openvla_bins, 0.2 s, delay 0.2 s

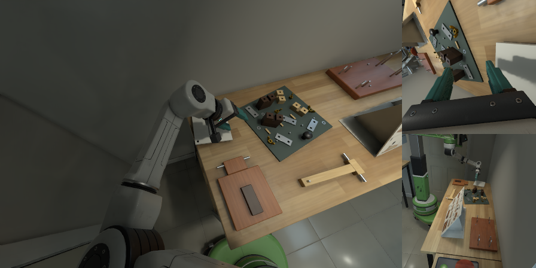R 128 -45 496, 70 20 68, -68 45 58, 64. Base. Head -17 63. Camera 540, 0 -45 -89

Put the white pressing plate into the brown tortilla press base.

93 124 132 131 149 120 174 128 128 128 128 128
